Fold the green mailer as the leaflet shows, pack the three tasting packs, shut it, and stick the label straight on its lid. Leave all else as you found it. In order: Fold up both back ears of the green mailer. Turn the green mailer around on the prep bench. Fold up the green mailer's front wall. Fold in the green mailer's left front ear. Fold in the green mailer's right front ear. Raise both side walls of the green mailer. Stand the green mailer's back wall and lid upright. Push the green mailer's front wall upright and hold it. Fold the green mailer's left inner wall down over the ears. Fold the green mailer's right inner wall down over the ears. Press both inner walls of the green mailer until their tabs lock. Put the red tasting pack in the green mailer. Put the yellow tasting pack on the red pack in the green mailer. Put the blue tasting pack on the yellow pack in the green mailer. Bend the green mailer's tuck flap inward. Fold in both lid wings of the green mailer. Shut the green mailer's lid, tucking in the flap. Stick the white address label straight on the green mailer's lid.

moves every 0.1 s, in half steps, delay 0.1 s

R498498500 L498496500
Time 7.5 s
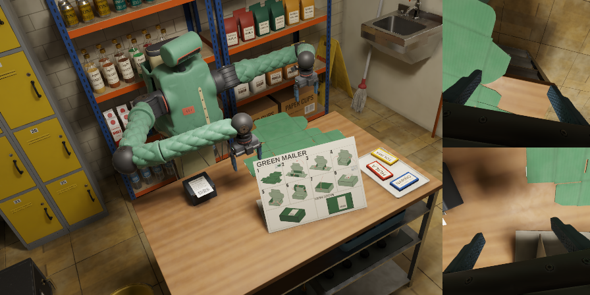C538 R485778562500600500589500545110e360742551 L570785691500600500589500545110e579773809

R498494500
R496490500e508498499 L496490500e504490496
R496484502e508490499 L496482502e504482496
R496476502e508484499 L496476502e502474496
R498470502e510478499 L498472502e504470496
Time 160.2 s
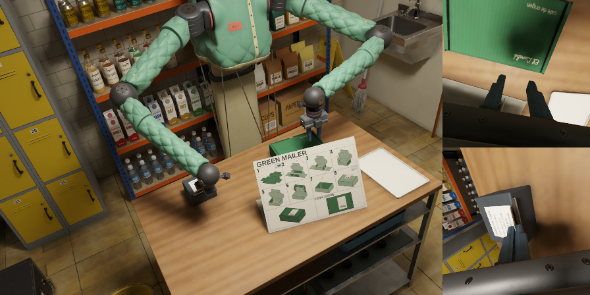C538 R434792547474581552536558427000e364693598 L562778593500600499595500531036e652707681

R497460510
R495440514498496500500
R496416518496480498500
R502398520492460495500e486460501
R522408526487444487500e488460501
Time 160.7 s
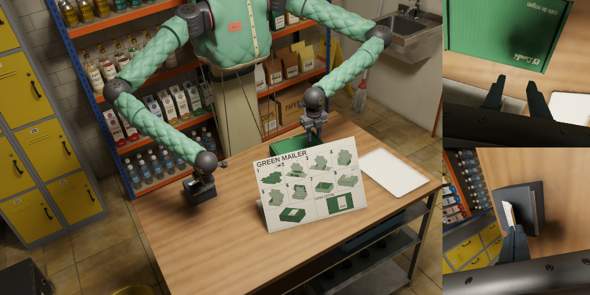C538 R433778549471583547544556430000e358688600 L561778593500600500595500531036e652707681

R545438532484438481500e496474498
R563462539484434477500e500488498
R572478542486434475500e506496496
R576486546488434475500e509498493
R580488549490432479500
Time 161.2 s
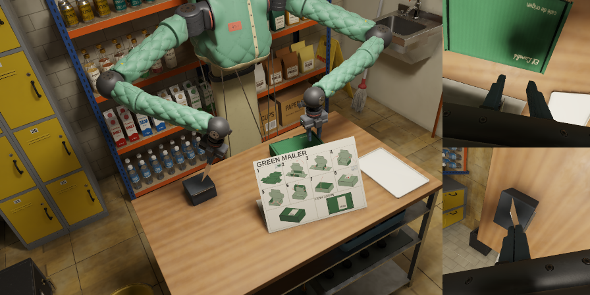C538 R447766558469594516586535462000e353680602 L562778593500600500595500531036e652707681

R587492555495430482500
R593496558499426486500
R593498556501426490500e549510468
R593498556501428492500e559504463
R593500556498430496500
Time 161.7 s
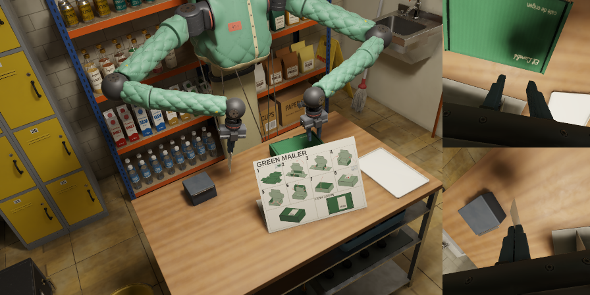C538 R470765572479598496595521523000e359681598 L562778593500600500595500531036e652707681

R591504555490432505500
R589508555479436516500
R589510555470442523500e634506443
R591512557464442527500
R593512556462442529500
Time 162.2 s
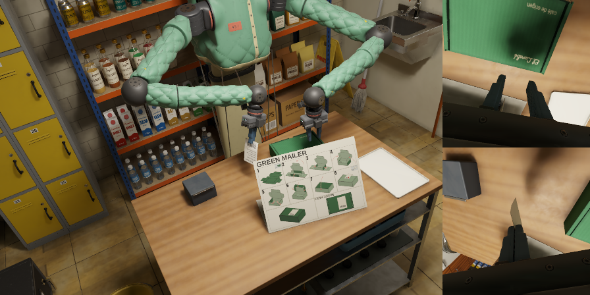C538 R493767585477592468563539567000e382683586 L562778593500600500595500531036e652707681

R591514557462442529500
R587514553462444525500e662502472
R585516553455444516500e661502484
R585520553450446506500e654510495
R581524551448448500500e647512504
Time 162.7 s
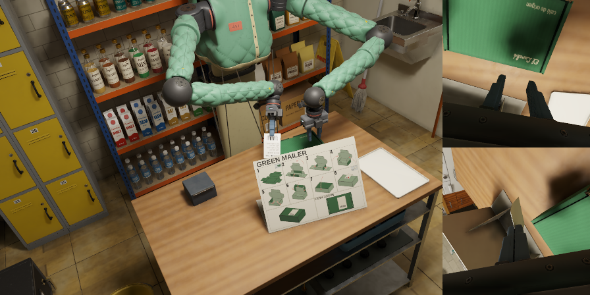C538 R517772599487567427515574565000e424684577 L562778593500600500595500531036e652707681

R583526551448448500500e651510511
R583524551448448500500e648514522
R576522548452450498500e606536525
R547512530470468499500e550534518
R511504513488488499500
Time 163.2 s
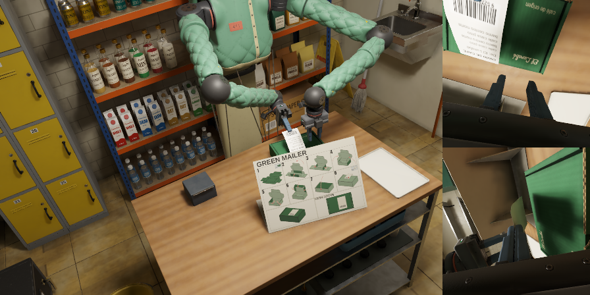C538 R539779611526528408493596527000e461689581 L562778593500600500595500531036e652707681

hold
hold
hold
hold
hold
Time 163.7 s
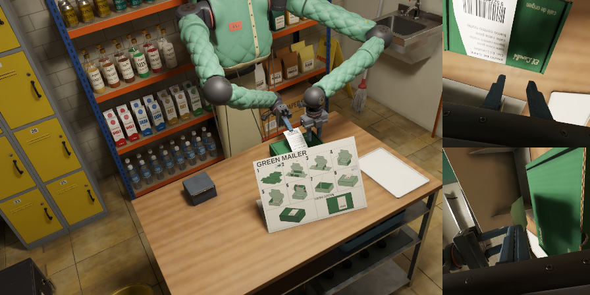C538 R539779612528526408493597525000e464691582 L562778593500600500595500531036e652707681

R498498500
hold
hold
hold
hold
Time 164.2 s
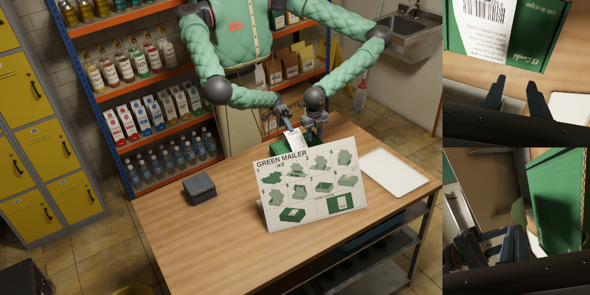C538 R539779612528526408493597525000e463691581 L562778593500600500595500531036e652707681

R498514500e480528502
R496530500e462552503 L492498501
R494532502e462556505 L465500495
R496522500e472538504 L437502487502502500500
R496516504e478534506 L422506484502504500500
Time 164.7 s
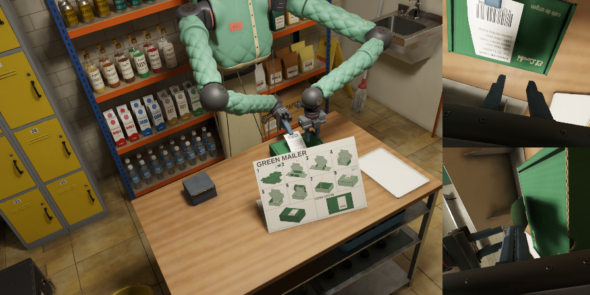C538 R539784612528526408493597525000e458699582 L560778593500600499595500531036e650707679

R495512508e478532506 L427508488
R495514510e479534508 L450522504
R495516512e477536508 L476536520
R497520512e471544510 L492552527
R497522512e463552515 L494558525
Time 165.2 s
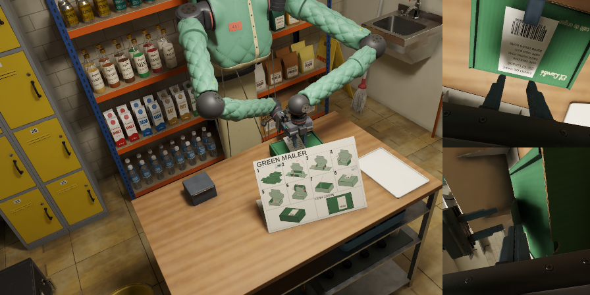C538 R538789613528526408493597525000e453708584 L545784592500600501595500530036e642712671

R497520508e465546515 L495552516
R497516506e475532510 L495538508
Re486518505 L494530504
R496502502500500500512 L498518502
L500508502
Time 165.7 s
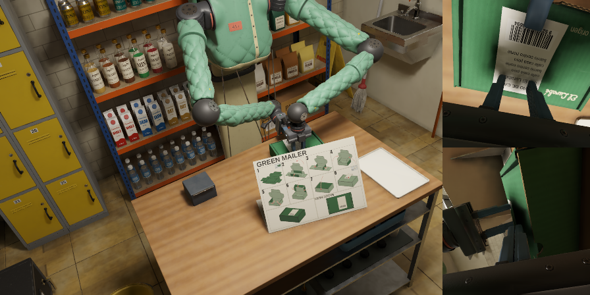C538 R538794615528526408493597525000e447719587 L544797596500600500595500530036e640718674

R498498502
L500506502500502500500
R497496506
R492492521e483520507
R483486536e461540515 L498504502
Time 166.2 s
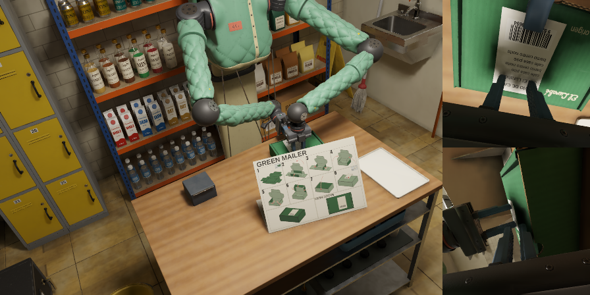C538 R538793615528526408493597525012e446719587 L544797596500600500596500529036e640719674

R456474530e415548517 L499492506
R431464512500500500509e373542519 L495482512
R409456490e335532522 L487482535
R403450472498500498519e322516529 L479494556e507504511
R399448464e311508540 L482512552
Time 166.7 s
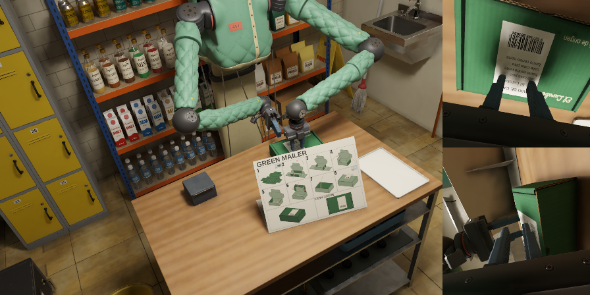C538 R523786618528527408492596526030e422730592 L543795600500600500596500529036e642718675

R400448462498498498509e320496549 L490520527
R402450462e343468537 L497506512
R411454463498500500500e377442518 L497482512
R446470476 L489480537
L483488562
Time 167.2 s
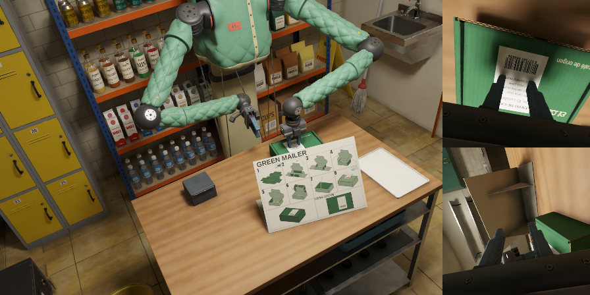C538 R498774609528526408493596525040e380725602 L540795607500600500596500529036e643719677

R500496504 L487506555
L494516529
L497518510
L498514504
hold
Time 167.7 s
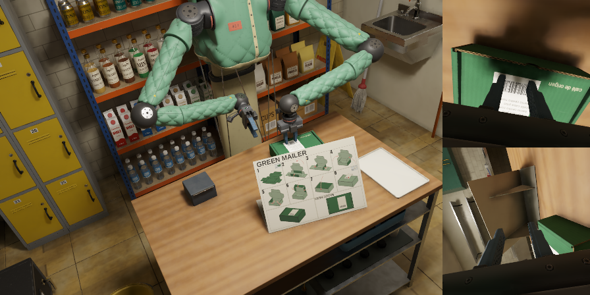C538 R497773608528526408493597525040e377723602 L538798616500600500596500529036e644722680

L500506502
hold
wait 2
L502468506e505482494
L509430511500500500508e518464496
L528416526e533456513
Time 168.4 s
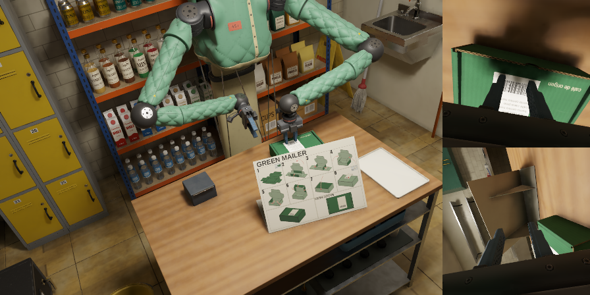C538 R497773608528526408493597525040e377723602 L538797616500600500596500529036e644721680

L544424542500500500512
L557430551
L559434553500500500508
L559436553
L552442546502500500500
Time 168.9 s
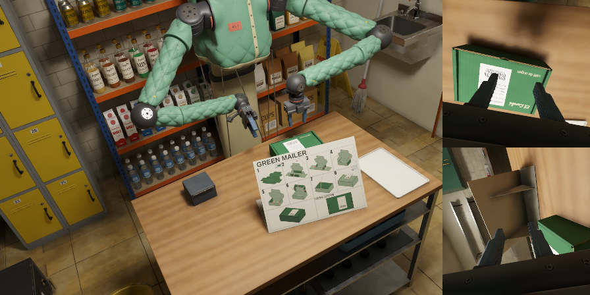C538 R497773609528526408493597525040e377723602 L549776626500600499596500529060e657709690

L533464529
L511486513
hold
hold
hold
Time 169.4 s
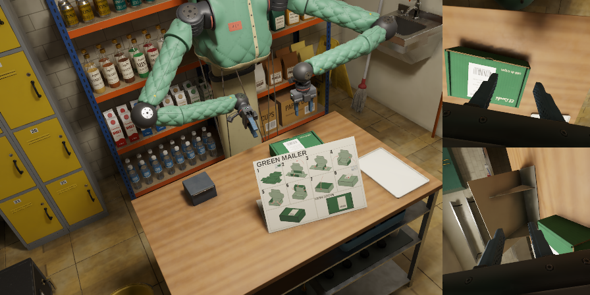C538 R497773608528526408493597525040e377723602 L556769632500600500596500529060e663704698

hold
L498496504
hold
hold
hold
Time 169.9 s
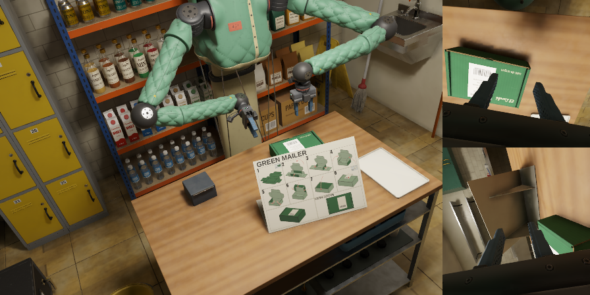C538 R497773608528526408493597525040e377723602 L556769632500600500596500529060e663704698

hold
hold
hold
hold
hold
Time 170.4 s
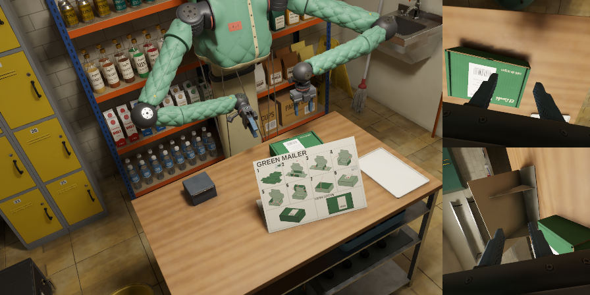C538 R497773608528526408493597525040e377723602 L556769632500600500596500529060e663704698

hold
hold
hold
hold
hold
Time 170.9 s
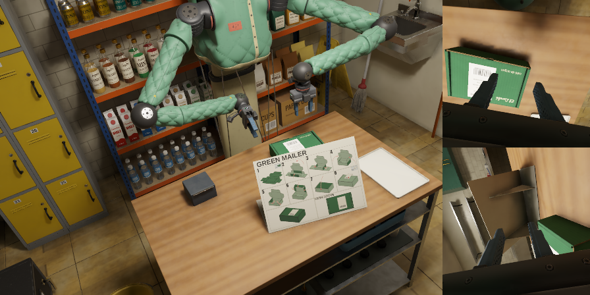C538 R497773608528526408493597525040e377723602 L556769632500600500596500529060e663704698

done
